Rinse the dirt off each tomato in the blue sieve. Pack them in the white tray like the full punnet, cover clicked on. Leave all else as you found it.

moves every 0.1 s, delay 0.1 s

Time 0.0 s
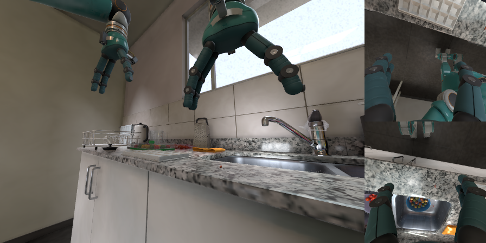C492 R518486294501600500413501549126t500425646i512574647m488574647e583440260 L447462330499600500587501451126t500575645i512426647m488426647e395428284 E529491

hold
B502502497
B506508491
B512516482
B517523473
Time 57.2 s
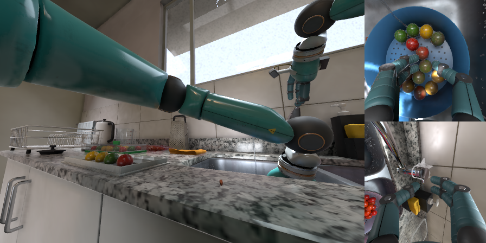C491 R600465353540557572528418549021t500480645i512519647m488519647e612444246 L563549337507589545586518452024t500522645i512480646m488480647e492470328 E529491

Lt500497499i500503499m500504498
Lt500496498i500505499m500505498
Lt500495498
Lm500506499
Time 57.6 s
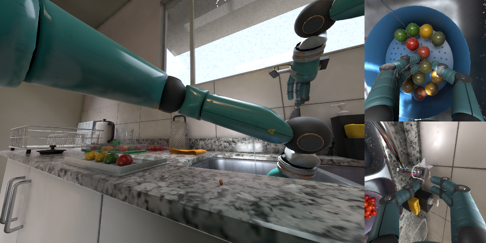C491 R600465353540557572528418549021t500480645i512519647m488519647e612444246 L563549337507589545586518452021t500520645i512483646m488481646e492471328 E529491

Li500502499
L499501499
L499490499501501503500m500507498
L500478503501502504500
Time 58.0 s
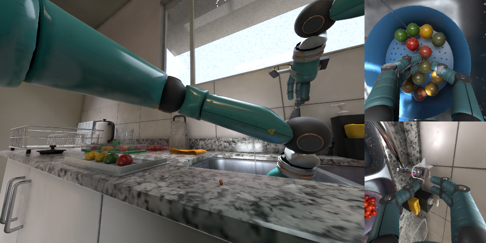C491 R600465353540557572528418549021t500480645i512519647m488519647e612444246 L563549337507589545586518452020t500519644i512485645m488481647e492471328 E529491

L503468516501502505500m500506498
L503468530502502506500t500499500i500498501m500505499
L504476541502502506500m500504499
L505486544501502505500t500499500
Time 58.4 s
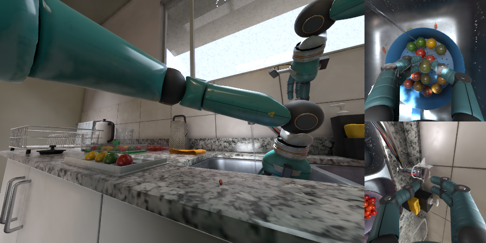C491 R600465353540557572528418549021t500480645i512519647m488519647e611444246 L563536345501589546582526449020t500520645i512485645m488481647e492464327 E529491

L504492538501502504500
L502495526501502503500
L501497513
hold
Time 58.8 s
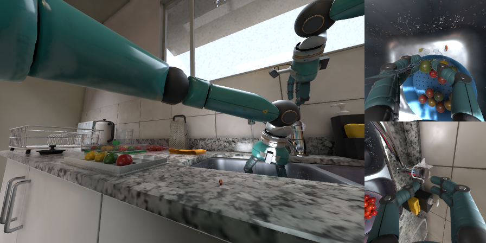C491 R600465353540557572528418549021t500480645i512519647m488519647e611444245 L564533359497588547580530448021t500521645i512483646m488481647e494466326 E529491

hold
hold
hold
hold
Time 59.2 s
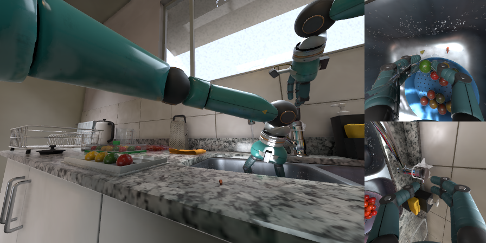C491 R600465353540557572528418549021t500480645i512519647m488519647e611444245 L564533360497588547579530447021t500521645i512483646m488481647e494466326 E529491

hold
hold
hold
L492494495
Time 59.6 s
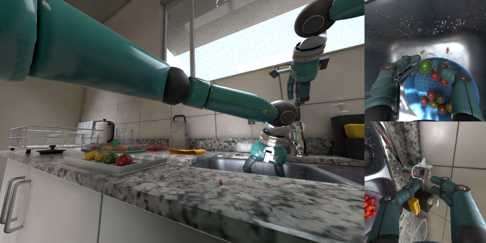C491 R600465353540557572528418549021t500480645i512519647m488519647e611444245 L564533360497588547579530448021t500521645i512483646m488481647e494466326 E529491

L483487488
L474479482
L468476478
L465473477
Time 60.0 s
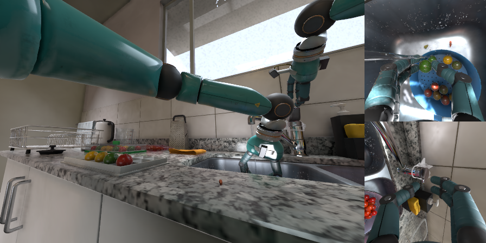C491 R600465353540557572528418549021t500480645i512519647m488519647e611444245 L558528355498588547579531447021t500521645i512483646m488481647e487460329 E529491

L463472475t500497499i500501500e467472505
L463472475t500496499m500505499
L463472475
L464472475t500495499i500502500
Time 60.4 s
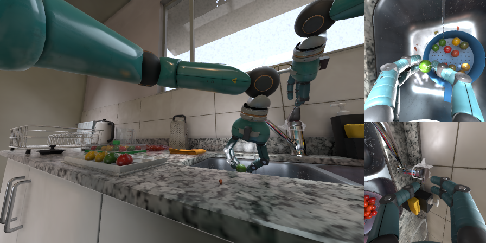C491 R600465353540557572528418549021t500480645i512519647m488519647e611444245 L543516345498588548579530447021t500520645i512484646m488481647e473449331 E529491

L464472475m500507498
L462472476
L461474477498499501500t500494498i500502499m500508497
L459477479496499501500e463485495
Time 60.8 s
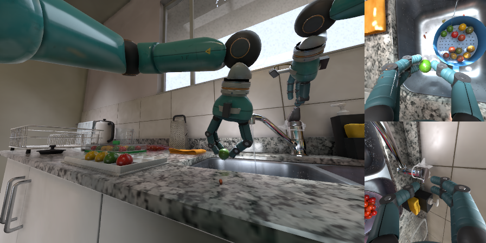C491 R600465353540557572528418549021t500480645i512519647m488519647e611444245 L527504334498588548579530447019t500520645i512486646m488481647e459441331 E529491

L458482482493500500500e456490495
L456488486488500500500e450498495
L455492490484500500500
L454496492482500500500
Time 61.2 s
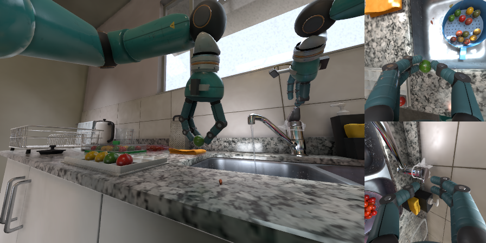C491 R600465353540557572528418549021t500480645i512519647m488519647e611444246 L509496326499592539580525445018t500519645i512487645m488481647e440437329 E529491

L453499494482500500500
L455504495483500500500
L459507495484500499500
L468509496487500500500t500496499m500507499
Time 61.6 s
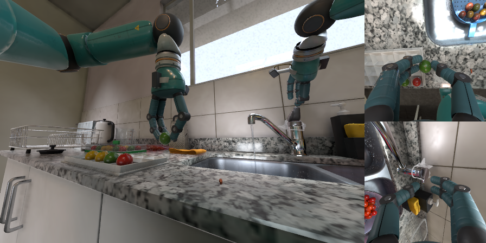C491 R600465353540557572528418549021t500480645i512519647m488519647e611444245 L489496323500599515579509440018t500519645i512487645m488481647e416443325 E529491

L479508497491500500500t500498500i500498501m500505499
L490505499495500500500
L497502500
Lt500497499
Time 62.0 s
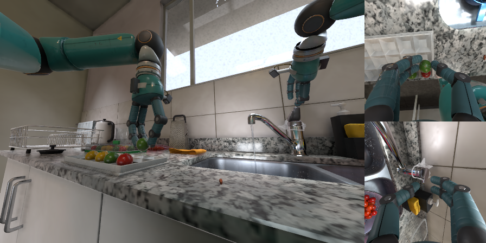C491 R600465353540557572528418549021t500480645i512519647m488519647e612444245 L479499321501600500579499439020t500520646i512485646m488481647e405448320 E529491

L500500500500500501500
hold
hold
L500506501
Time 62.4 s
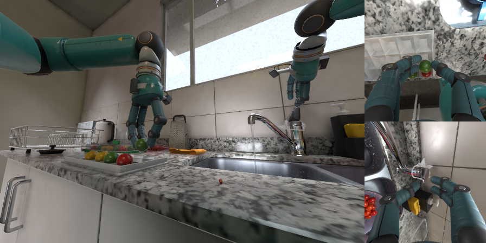C491 R600465353540557572528418549021t500480645i512519647m488519647e611444246 L479499321500600500579500439020t500520646i512485646m488481647e405448320 E529491

L500511501
L500513501
L500512501t500498499m500504499
L500509501t500499500m500501500
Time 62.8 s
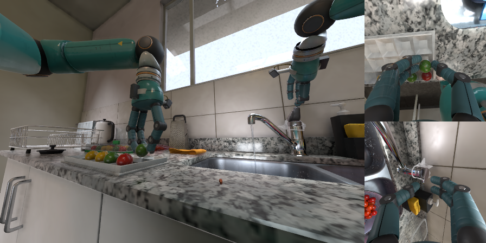C491 R600465353540557572528418549021t500480645i512519647m488519647e611444246 L479504321500600500579500439020t500520645i512485646m488481647e405449321 E529491

L500504501t500501500i500499500m500499500
L500502500t500502500i500497500m500498500
Lt500504500i500496500m500497500
Lt500504500i500495500m500496500
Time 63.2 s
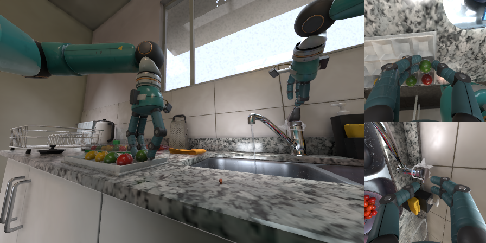C491 R600465353540557572528418549021t500480645i512519647m488519647e611444246 L479506322500600500579500439023t500522646i512484646m488479647e405450321 E529491

Lt500502500i500495501
Lt500501500i500496501
Li500497501m500499499
Li500498500m500500499
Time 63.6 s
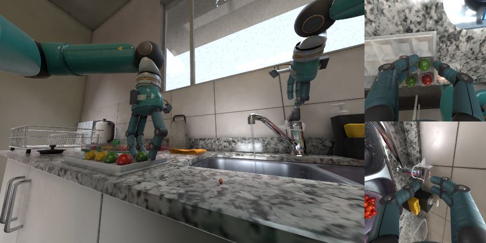C491 R600465353540557572528418549021t500480645i512519647m488519647e611444246 L479506322500600500579500439030t500525646i512479646m488476648e405450321 E529491

L500498500
L500489500i500499500
L503479501500501500500i500499500e503491499
L516478504499505500500
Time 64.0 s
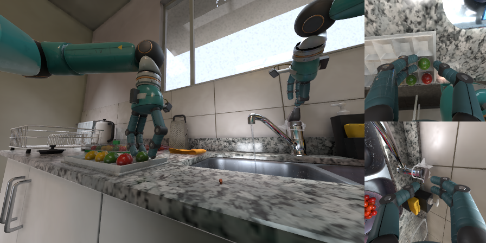C491 R600465353540557572528418549021t500480645i512519647m488519647e611444246 L479504322500600500579500439031t500525646i512477646m488476647e405449321 E529491

L531483507498509501500
L542492510498512502500
L548498512498514502500
L549504512497515501500e552496517
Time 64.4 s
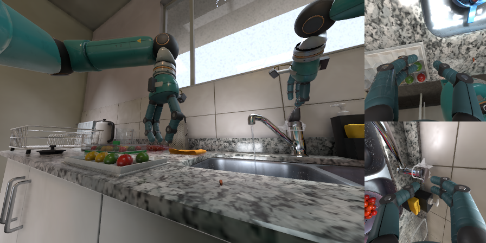C491 R600465353540557572528418549021t500480645i512519647m488519647e612444246 L493497325498600497570500428031t500525646i512477647m488476647e423445328 E529491

L548509511497516501500
L545517511497516501500
L542525510497516501500
L537533509497516501500
